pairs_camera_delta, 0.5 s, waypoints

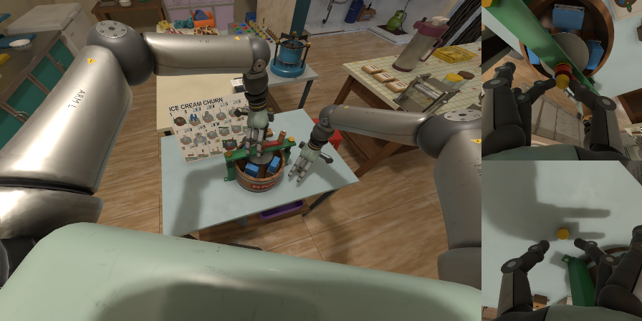R 313 21 807, -2 58 81, -62 63 -47, 40, tips 0 -29 145, 23 102 129, 0 28 147, -23 101 131. L 83 -82 643, 17 66 73, 47 -71 53, 18, tips 0 20 145, 23 -78 145, 0 -16 146, -23 -77 146. Base. Camera 736, 0 -56 -83

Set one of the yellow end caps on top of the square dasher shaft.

R: position x=-1 y=+0 z=-1 grip=+1 thumb thumb_x=+0 thumb_y=+0 thumb_z=+0 index index_x=+0 index_y=+0 index_z=+0 middle middle_x=+0 middle_y=+0 middle_z=+0 ring ring_x=+0 ring_y=+1 ring_z=-2 | L: position x=+0 y=+2 z=+3 rotation rx=+0.1 ry=-0.4 rz=+0.3 grip=-14 thumb thumb_x=+0 thumb_y=-3 thumb_z=-1 index index_x=+0 index_y=+0 index_z=+0 middle middle_x=+0 middle_y=+4 middle_z=-1 ring ring_x=+0 ring_y=+0 ring_z=+0 | base forward=+0 left=+0 turn_left=+0.0
